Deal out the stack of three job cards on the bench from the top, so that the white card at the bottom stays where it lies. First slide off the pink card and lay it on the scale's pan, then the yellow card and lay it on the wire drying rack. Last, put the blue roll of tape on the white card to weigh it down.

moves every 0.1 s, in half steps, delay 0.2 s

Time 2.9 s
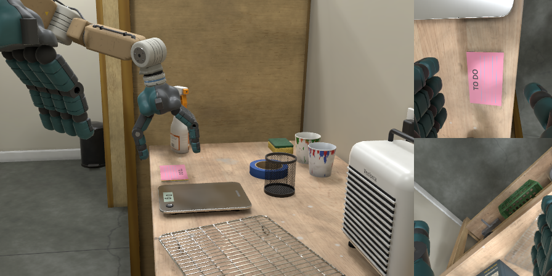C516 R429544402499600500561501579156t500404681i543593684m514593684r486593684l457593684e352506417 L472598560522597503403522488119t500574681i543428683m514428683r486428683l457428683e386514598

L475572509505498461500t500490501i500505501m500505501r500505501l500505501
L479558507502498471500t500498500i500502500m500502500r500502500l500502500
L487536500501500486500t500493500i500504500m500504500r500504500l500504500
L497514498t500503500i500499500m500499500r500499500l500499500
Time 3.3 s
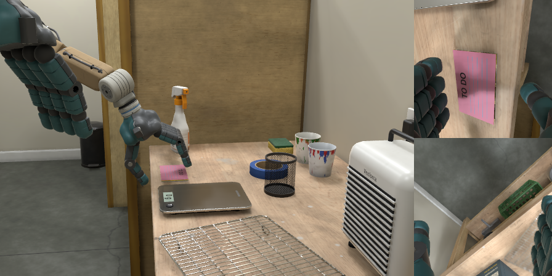C516 R429544403499600500561501579156t500404681i543593684m514593684r486593684l457593684e352506417 L467614562549587506414549489110t500569681i543433684m514433684r486433684l457433684e367527597

Lt500503499i500499500m500499500r500499500l500499500
hold
L496496499
hold
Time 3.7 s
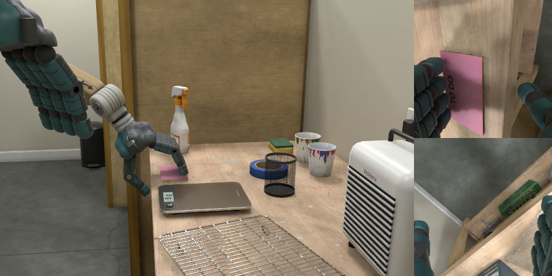C516 R429544402499600500561501579156t500404681i543593684m514593684r486593684l457593684e352506417 L466619562554584507417555489106t500567681i543435684m514435684r486435684l457435684e362532594

L496500499
L497506500
L497506500
hold
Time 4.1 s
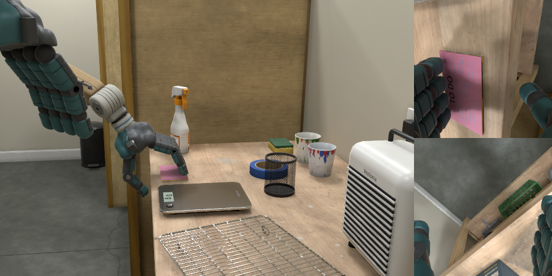C516 R429544402499600500561501579156t500404681i543593684m514593684r486593684l457593684e352506417 L466620562554584507417554489108t500569680i543435684m514435684r486435684l457435684e362532594

hold
L486498499t500502500i500498500m500498500r500498500l500498500
L472498496
L461498495l500498500
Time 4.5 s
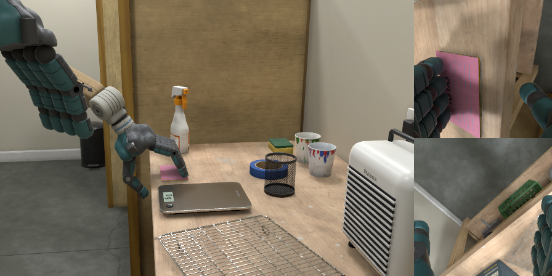C516 R429544402499600500561501579156t500404681i543593684m514593684r486593684l457593684e352506417 L466621562554584507417555489108t500569680i543434684m514434684r486434684l457434684e362533594

L455498495t500501500
L454496494
L455498495
L462498496
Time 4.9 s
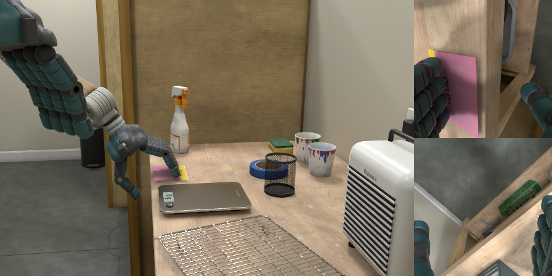C516 R429544402499600500561501579156t500404681i543593684m514593684r486593684l457593684e352506417 L459621561554584507417555489111t500570680i543433684m514433684r486433684l457433684e356533595

L472498496l500500499
L484498498l500501500
hold
Ll500501500
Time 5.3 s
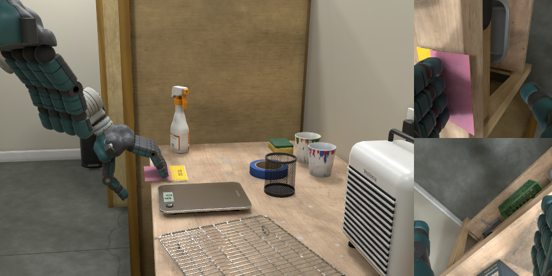C516 R429544402499600500561501579156t500404681i543593684m514593684r486593684l457593684e352506417 L451621561554584507417555489111t500570680i543432684m514432684r486432684l457432684e350533596

hold
hold
Lr500501500
L491496498
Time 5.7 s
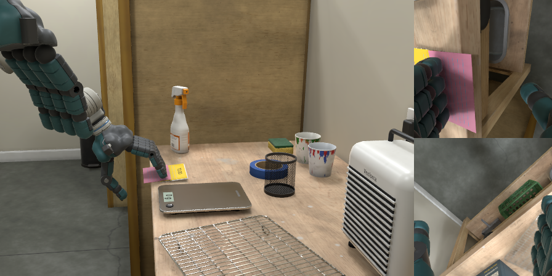C516 R429544402499600500561501579156t500404681i543593684m514593684r486593684l457593684e352505417 L451621560554584507417555489112t500570680i543432684m514432684r486432684l457432684e349533596

L484498498
L481498498
hold
hold
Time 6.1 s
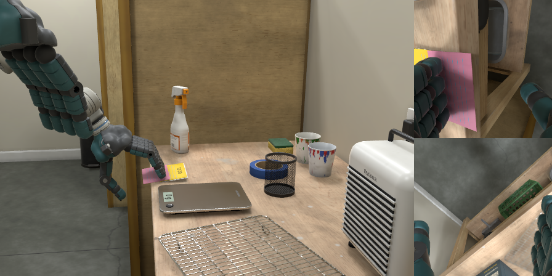C516 R429544402499600500561501579156t500404681i543593684m514593684r486593684l457593684e352506417 L449621560554584507417555489112t500570680i543432684m514432684r486432684l457432684e348533596

hold
hold
hold
hold
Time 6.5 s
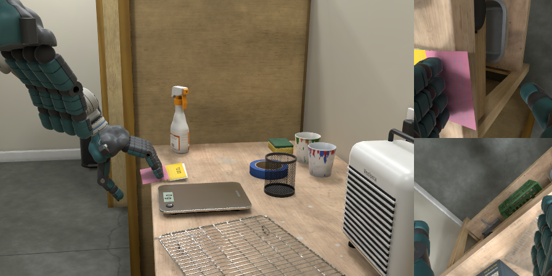C516 R429544402499600500561501579156t500404681i543593684m514593684r486593684l457593684e352506417 L448621560554584507417555489111t500570680i543432684m514432684r486432684l457432684e347533596

L498498499
hold
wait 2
L493498499
L488498498
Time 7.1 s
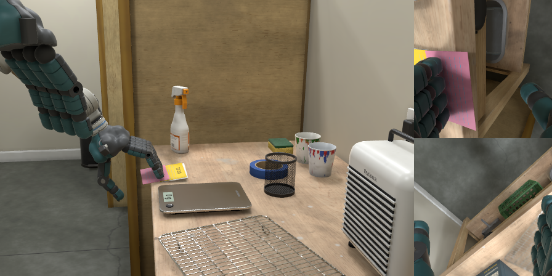C516 R429544402499600500561501579156t500404681i543593684m514593684r486593684l457593684e352506417 L448621560554584507417555489111t500570680i543432684m514432684r486432684l457432684e347534596

hold
hold
hold
L502496497501492496500t500498500i500503500m500503500r500503500l500503500
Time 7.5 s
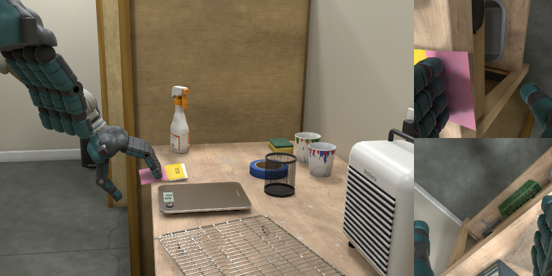C516 R429544402499600500561501579156t500404681i543593684m514593684r486593684l457593684e352506417 L447622560554584507417555489111t500570680i543432684m514432684r486432684l457432684e346534596

L505496494502488488500t500496500i500501500m500501500r500501500l500501500
L505498494501492486500t500487500i500505500m500505500r500505500l500505500
L504498501504496485500t500483500i500507500m500507500r500507500l500507500
L504498501504498485500t500497500i500504500m500504500r500504500l500504500
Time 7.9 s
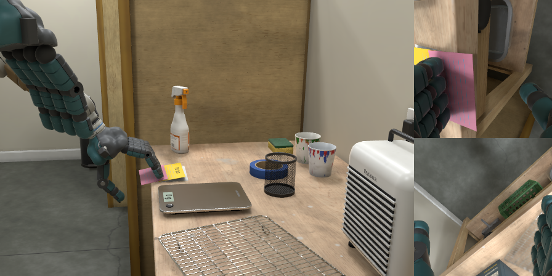C516 R429544402499600500561501579156t500404681i543593684m514593684r486593684l457593684e352506417 L448622559558581510421559485108t500568680i543434684m514434684r486434684l457434684e345536593

L504500501503500487500t500498500i500505500m500505500r500505500l500505500
L506500502504500485500i500505500m500505500r500505500l500505500
L503500502502500484500t500497500i500505500m500505500r500505500l500505500
L503496500503500487500i500505500m500505500r500505500l500505500
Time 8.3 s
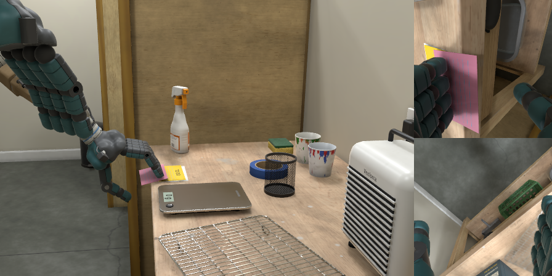C516 R429544402499600500561501579156t500404681i543593684m514593684r486593684l457593684e352506417 L450622560566574513427567486094t500560680i543440684m514440684r486440684l457440684e341539590

L502496501502500491500t500497500i500501500m500501500r500501500l500501500
L504494501t500488499i500505500m500505500r500505500l500505500
L502492501t500496500
L503490500t500495500i500505500m500505500r500505500l500505500
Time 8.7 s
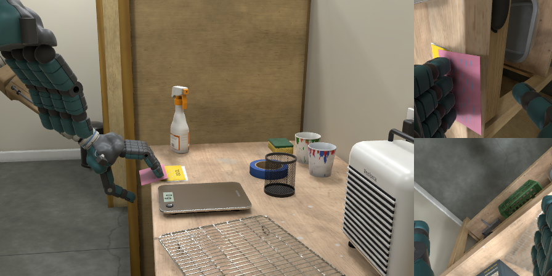C516 R429544402499600500561501579156t500404681i543593684m514593684r486593684l457593684e352506417 L452622560572569513433573487087t500557680i543444684m514444684r486444684l457444684e338541587

L502492501t500495500i500505500m500505500r500505500l500505500
L502492501i500505500m500505500r500505500l500505500
L500492500t500495500i500505500m500505500r500505500l500505500
L501490498t500495500i500505500m500505500r500505500l500505500
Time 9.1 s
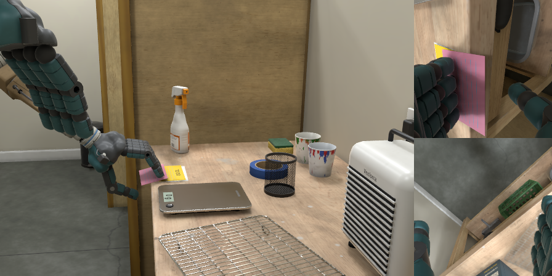C516 R429544402499600500561501579156t500404681i543593684m514593684r486593684l457593684e352505417 L453621560572569514433573487075t500551680i543450684m514450684r486450684l457450684e339541588

L503490500t500495500i500505500m500505500r500505500l500505500
L502492501t500495500i500505500m500505500r500505500l500505500
L502492501t500495500i500505500m500505500r500505500l500505500
L502492501t500495500i500505500m500505500r500505500l500505500
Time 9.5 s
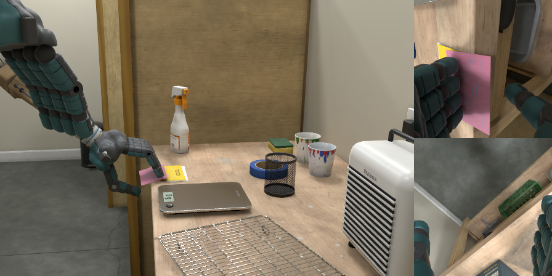C516 R429544402499600500561501579156t500404681i543593684m514593684r486593684l457593684e352506417 L454620560572568514433573487064t500546680i543456684m514456684r486456684l457456684e340540588

L502492501t500495500i500505500m500505500r500505500l500505500
L502492501t500495500i500505500m500505500r500505500l500505500
L501490498t500495500i500505500m500505500r500505500l500505500
L501492498t500495500i500505500m500505500r500505500l500505500
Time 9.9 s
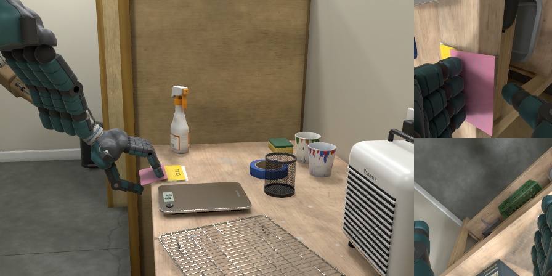C516 R429544402499600500561501579156t500404681i543593684m514593684r486593684l457593684e352506417 L455619560572568514433573487054t500541680i543461684m514461684r486461684l457461684e341540589

L502492501t500495500i500506500m500506500r500506500l500506500
L502492501t500495500i500505500m500505500r500505500l500505500
L500492500t500495500i500505500m500505500r500505500l500505500
L500492500t500495500i500505500m500505500r500505500l500505500
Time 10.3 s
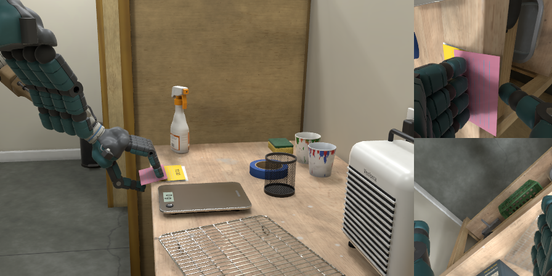C516 R429544402499600500561501579156t500404681i543593684m514593684r486593684l457593684e352506417 L456618561572568514433573487043t500537680i543468684m514468684r486468684l457468684e342539590

L500492500500500497500t500495500i500505500m500505500r500505500l500505500
L497486498502500491500t500495500i500504500m500504500r500504500l500504500
L494480495504500485500t500496499i500502499m500502499r500502499l500502499
L491478495504500482500t500488496i500505498m500505498r500505498l500505498
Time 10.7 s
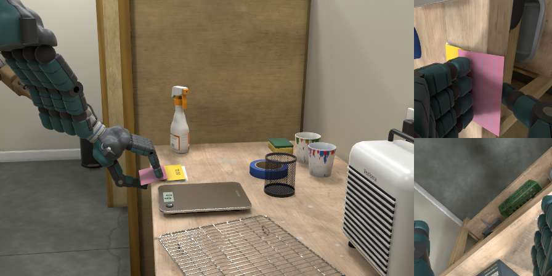C516 R429544402499600500561501579156t500404681i543593684m514593684r486593684l457593684e352506417 L456617561573567514434574487032t500531680i543473684m514473684r486473684l457473684e342539590

L488482498505500481500t500496500i500505500m500505500r500505500l500505500
L490484500503498480500t500497501i500503501m500503501r500503501l500503501
L493484499502498481500t500499502i500503501m500503501r500503501l500503501
L497484498t500497501i500503500m500503500r500503500l500503500
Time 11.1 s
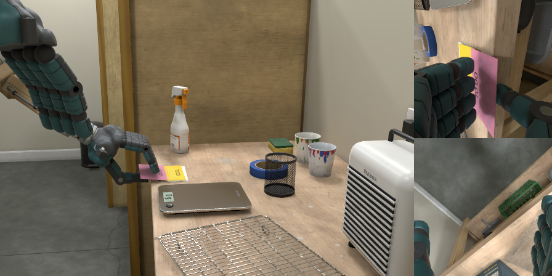C516 R429544402499600500561501579156t500404681i543593684m514593684r486593684l457593684e352506417 L455613560581557515444582489020t500525679i543478683m514478683r486478683l457478683e337540588

L500484500t500496500i500505500m500505500r500505500l500505500
L502484501501500498500t500495500
L500486503t500495499i500501500m500501500r500501500l500501500
L502486501t500488495i500505498m500505498r500505498l500505498
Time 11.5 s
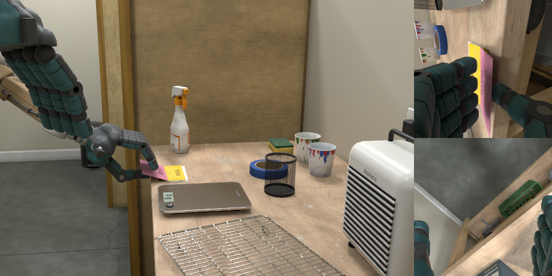C516 R429544402499600500561501579156t500404681i543593684m514593684r486593684l457593684e352505417 L455610560584552516449585489014t500523680i543482683m514482683r486482683l457482683e334541586

L503486500t500496500i500505500m500505500r500505500l500505500
Lt500498501
L500492500t500500502i500503501m500503501r500503501l500503501
Lt500498501i500504500m500504500r500504500l500504500
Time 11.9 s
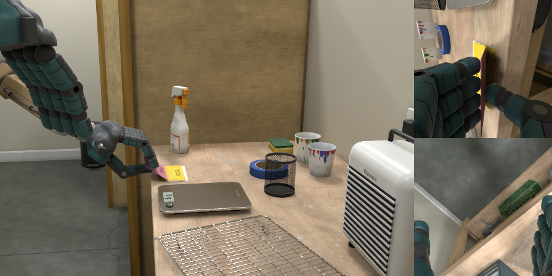C516 R429544403499600500561501579156t500404681i543593684m514593684r486593684l457593684e352505417 L456608560584552516449586490003t500516679i543487683m514487683r486487683l457487683e334540588

Lt500497501i500505500m500505500r500505500l500505500
L496490499t500499500
L496480499t500492497i500502499m500502499r500502499l500502499
L497464500t500482491i500505497m500505497r500505497l500505497
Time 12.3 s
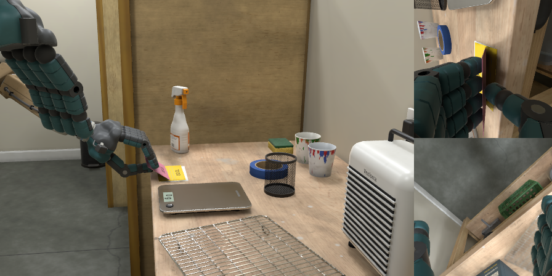C516 R429544402499600500561501579156t500404681i543593684m514593684r486593684l457593684e352505417 L456608560584552516449586490000t500516681i543491684m514491684r486491684l457491684e335540588

L498452499t500476487i500508495m500508495r500508495l500508495
L497450500i500509496m500509496r500509496l500509496
L497454500t500478489i500510496m500510496r500510496l500510496
L498470499
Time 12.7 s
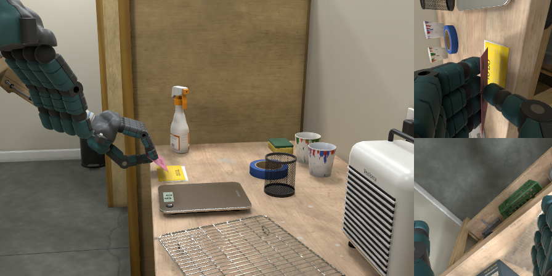C516 R429544402499600500561501579156t500404681i543593684m514593684r486593684l457593684e352505417 L456600560584552516449586490000t500513679i543491683m514491683r486491683l457491683e335537591

hold
hold
L526486467499502504500
L555474434498504512500
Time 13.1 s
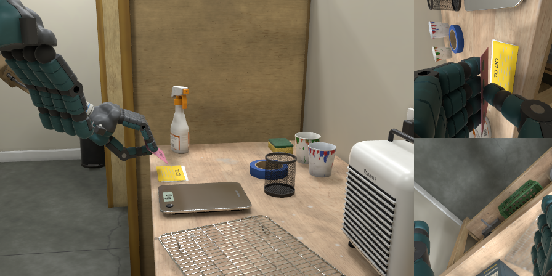C516 R429544402499600500561501579156t500404681i543593684m514593684r486593684l457593684e352505417 L456595560584552516449586490000t500513679i543491683m514491683r486491683l457491683e336534595

L569468417499504514500
L567472418497504513500
L565478421498504512500
L562486424498504512500
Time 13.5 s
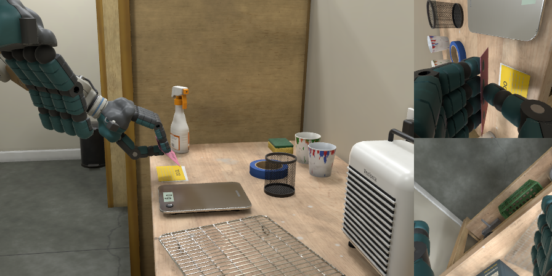C516 R429544402499600500561501579156t500404681i543593684m514593684r486593684l457593684e352505417 L468591546580558514443581490000t500513679i543491683m514491683r486491683l457491683e349539590

L562496422497504513500
L564508423497504513500
L561518426497504510500
L555522434498502509500
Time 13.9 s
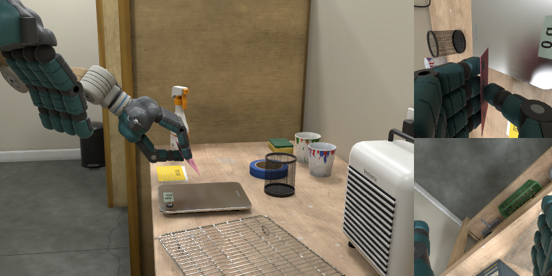C516 R429544402500600500561501579156t500404681i543593684m514593684r486593684l457593684e352506417 L483591529575566511435575491000t500513679i543491683m514491683r486491683l457491683e367544576

L545530444498502506500
L533532455
L516528477
L502516494t500484492i500507497m500507497r500507497l500507497
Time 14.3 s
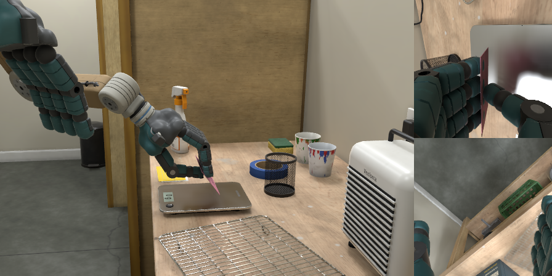C516 R429544402499600500561501579156t500404681i543593684m514593684r486593684l457593684e352506417 L495598515570571510430571491000t500513679i543491683m514491683r486491683l457491683e380547559

L493508502500500500500t500494498i500503499m500503499r500503499l500503499
L490502503t500501500i500499500m500499500r500499500l500499500
L490504503t500501500i500498500m500498500r500498500l500498500
L490504500t500499500i500500499m500500499r500500499l500500499
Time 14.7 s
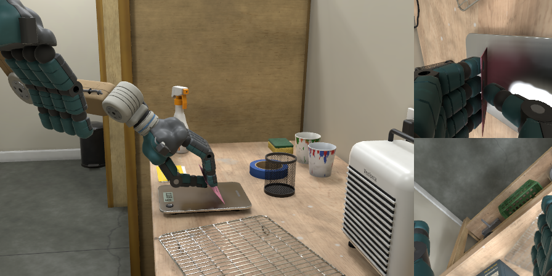C516 R429544403499600500561501579156t500404681i543593684m514593684r486593684l457593684e352506417 L497601513570571509430571491000t500514679i543491683m514491683r486491683l457491683e381548554

L490506500t500500499i500500499m500500499r500500499l500500499
L490506500t500502499i500498500m500498500r500498500l500498500
L491504498t500509499i500489500m500489500r500489500l500489500
L491500498t500506500i500493500m500493500r500494500l500494500
